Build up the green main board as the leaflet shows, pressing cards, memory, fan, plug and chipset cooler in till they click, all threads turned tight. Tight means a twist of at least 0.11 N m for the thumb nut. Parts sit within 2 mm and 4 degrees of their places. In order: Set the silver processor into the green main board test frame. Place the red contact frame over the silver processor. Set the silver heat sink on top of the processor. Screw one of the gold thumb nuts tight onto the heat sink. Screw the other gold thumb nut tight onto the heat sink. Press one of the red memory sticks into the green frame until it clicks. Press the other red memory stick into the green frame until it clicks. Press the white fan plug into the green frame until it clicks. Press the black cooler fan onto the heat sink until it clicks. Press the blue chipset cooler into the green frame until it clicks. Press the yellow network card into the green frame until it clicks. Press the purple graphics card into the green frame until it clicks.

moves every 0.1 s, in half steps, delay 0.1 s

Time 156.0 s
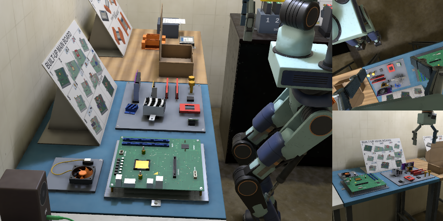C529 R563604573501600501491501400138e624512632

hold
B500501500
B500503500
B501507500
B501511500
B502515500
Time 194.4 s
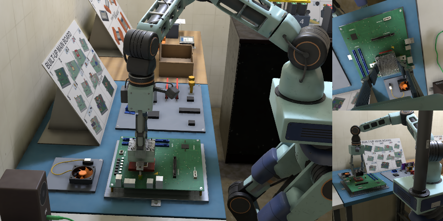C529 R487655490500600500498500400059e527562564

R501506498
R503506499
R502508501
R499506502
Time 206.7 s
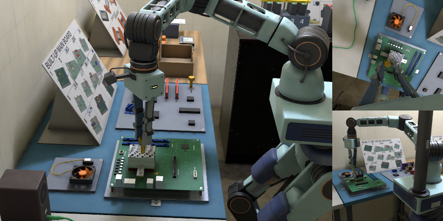C529 R488642482499600500445500583023e522572563

hold
hold
R500520500
R500538500e491528507
R500540500e489538507
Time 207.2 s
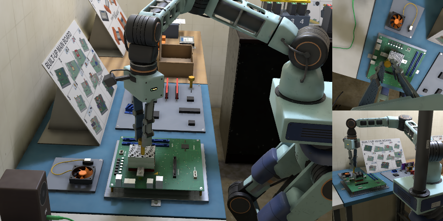C529 R488646482500600500445500583023e521575564

R500530500e493530508
R499530502e495524504
hold
hold
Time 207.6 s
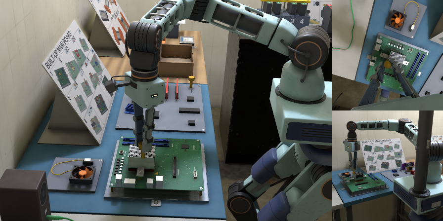C529 R488648482499600499444500583023e520578564

hold
hold
hold
hold
R498516499500500500500e493528503
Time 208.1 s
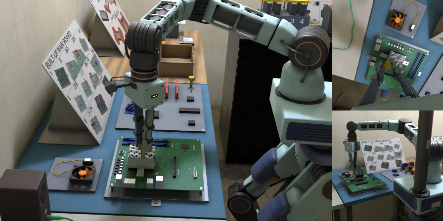C529 R488648482499600500445500583022e520578564

Re492532505
hold
hold
hold
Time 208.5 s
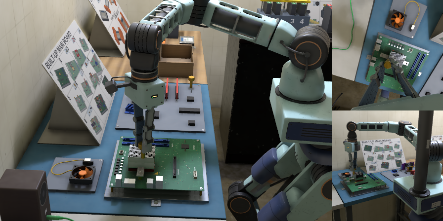C529 R488648482498600499445500583022e519581564

R498518499
R498522499
R498526499
R498502499500500500500
R500498500
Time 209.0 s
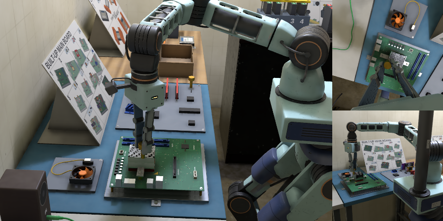C529 R488649482498600500445499583022e519581564

hold
hold
hold
hold
R502506501499500497500
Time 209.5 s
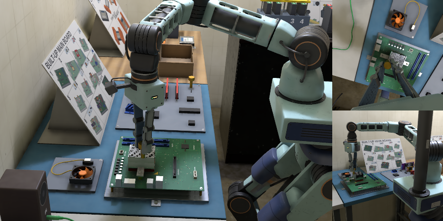C529 R488649482498600499445500583022e520581565

R502512501e502494501
R499510502
hold
hold
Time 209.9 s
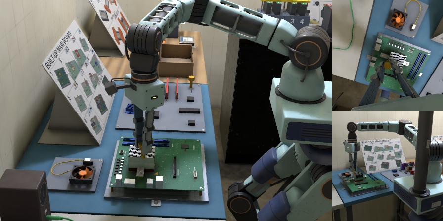C529 R488649482499600499445501583022e520580565

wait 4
R499488502e507476497
R502464501e514452497
R508440502e517448499
R518430506e516458505
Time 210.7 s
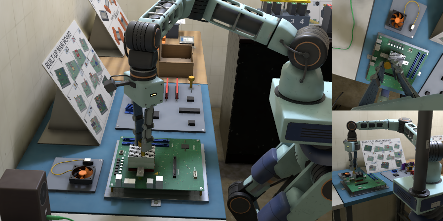C529 R488646482500600499445500583022e521575564

R532434509
R547442511
R567448516
R582448523
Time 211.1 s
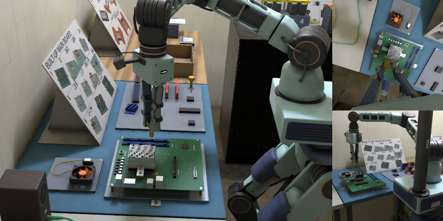C529 R495632484499600499445500583022e525566567

R590446525
R592446525e534468537
R592448525e535472535
R592448525501500498500e537470531
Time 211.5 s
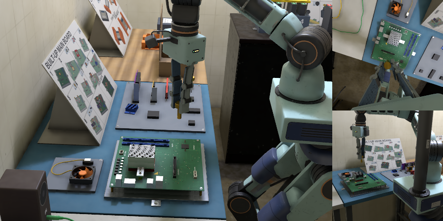C529 R516619489498600499445500583022e535556577

R586450523e533474527
R572458520
R550470513
R532482509
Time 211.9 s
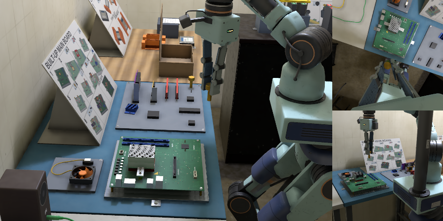C529 R532611494498600499445500583022e541552581

R516492505
hold
hold
hold
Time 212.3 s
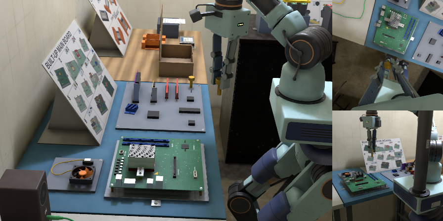C529 R536608495499600500445500583022e543551582

R500498500
R499494502500502500500
R495488504500506500500
R491482507500508500500
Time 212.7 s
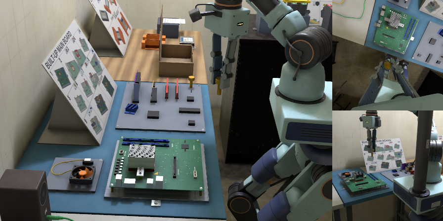C529 R536607495499600500446500584022e543550583

R490474508500512500500e524480507
R490468513500516500500e534470506
R491460515500518500500e538466506
R488456516500522500500e542462504
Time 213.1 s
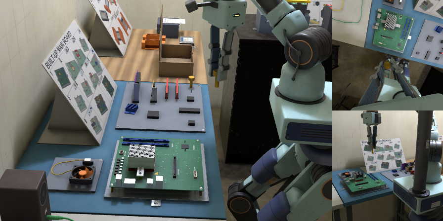C529 R534601498499600499454500589022e549545584

R488452516500524500500e548458501
R490448517502524501500e555456498
R493446516502524501500e561454492
R494446515500526500500e565450488
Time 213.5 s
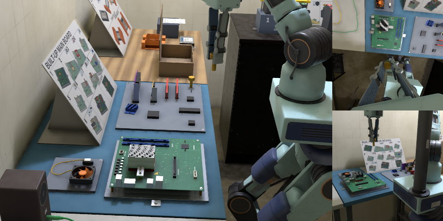C529 R531591501499600500471500596022e561535584

R496448511500528500500e570448481
R498450508500528500500e573450471
R500452504500528500500e574452462
R499456502500526500500e574454453
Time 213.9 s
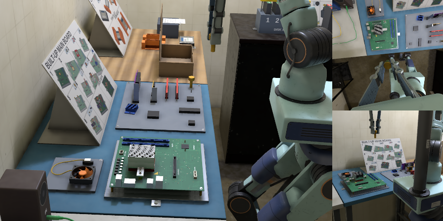C529 R531581503499600499489501599022e573527580

R498460499500526500500e574454442
R499466495502526501500e568460436
R497474489502524501500e561466432
R497482486500522500500e551474433
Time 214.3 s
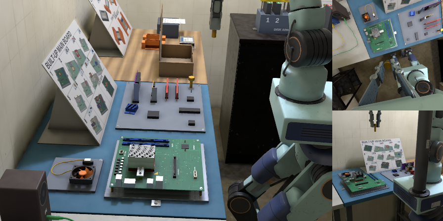C529 R530571503499600500511500599022e591516565

R492486486500520500500e541480436
R490490485500518500500e531486439
R490496482500518500500e521490445
R488502481500518500500e513494450
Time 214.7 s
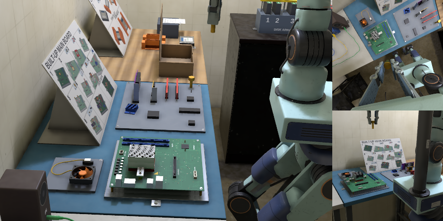C529 R529569500499600500524500597022e598513554

R485506482500518500500e508496451
R482510483500518500500e502498457
R479516481500520500500e496498460
R475520480499520502500e491500464
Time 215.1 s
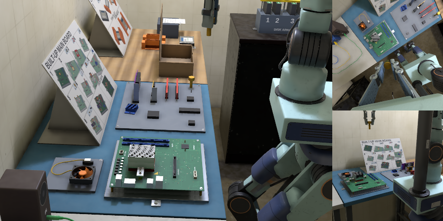C529 R525571496500600500539500592022e599512541

R472526481499518502500
R471530483500518500500
R468536483500520500500
R464540486499520502500e474504477
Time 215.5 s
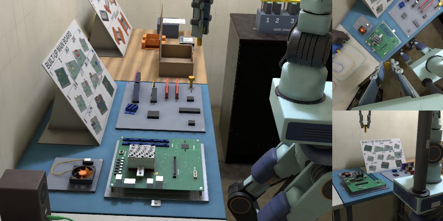C529 R519577492500600500552500585022e595513534

R465544488499520502500e470504484
R459550490499522502500e464506486
R461556488498520499500e463508485
R464558486498520499500e462508486
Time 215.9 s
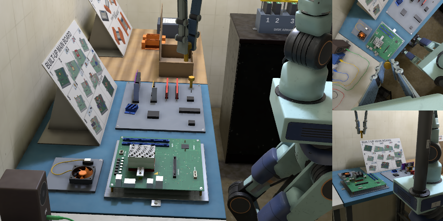C529 R511587489500600500564500576022e588514530

R465562484499520502500e459510490
R464568483501522503500e457512491
R466572480499522502500e452514490
R469574477499522502500e451516492
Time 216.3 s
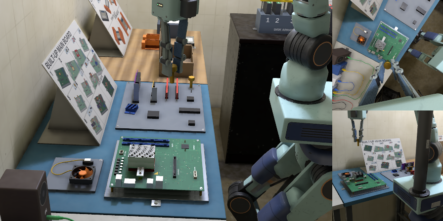C529 R503602485500600500576500565022e578517528

R474572477499522502500e452518495
R478566478499522502500e455518494
R481556482499518502500e462516494
R486544485499514502500e471514494
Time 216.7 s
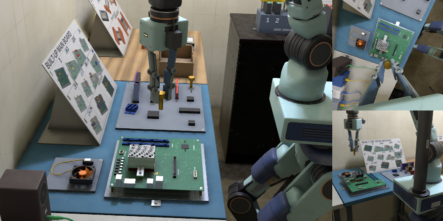C529 R498615481500600500585500553022e570520527

R491534488498512499500e477512496
R493524491498510499500e481510496
R494514494500506500500e489506498
R497508498e494502499
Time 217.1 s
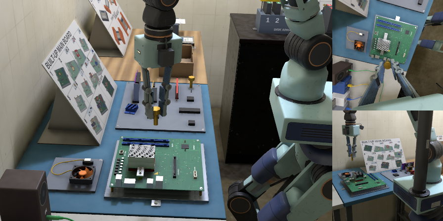C529 R496624478500600500589500545022e564523526

Re499500502
hold
hold
hold
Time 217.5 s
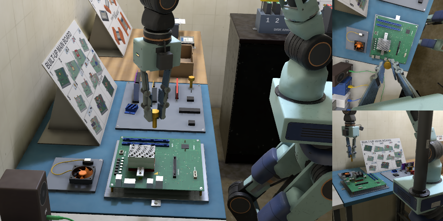C529 R496624478500600500589500545022e564523526

R494514499
R488534497
R478558494
R475574492500498500500
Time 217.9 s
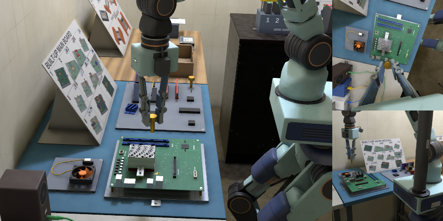C529 R493631478500600500589500545022e559526524

R472580493498496499500
R474576494498496499500
R479566497500496500500
R486552496
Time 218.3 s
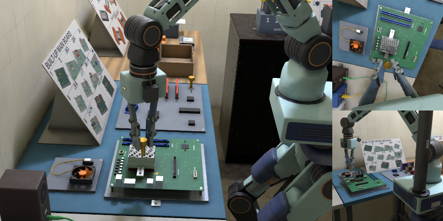C529 R488648476501600500588499547022e549533521

R492536498
R498524499
R502514501
hold
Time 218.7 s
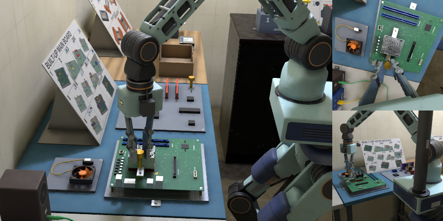C529 R487654476501600500588499548022e547536520

hold
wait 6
R500502500
R501506498
R502510497
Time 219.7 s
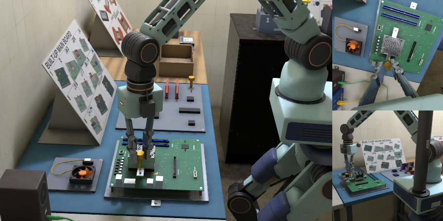C529 R487654476501600500588499548022e546536520

R501510498
R500508500
R500508500
R500508500
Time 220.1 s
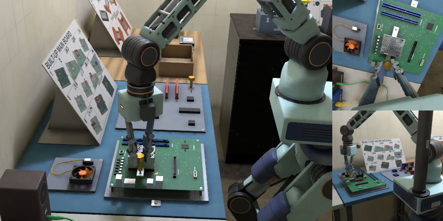C529 R487656476501600500588499548022e546537519

R500508500
R500508500
R500506500
R500506500
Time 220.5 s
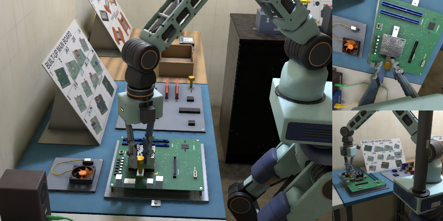C529 R487658476501600500588499548022e545537519

R500500500
hold
hold
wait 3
R497500501500522500500
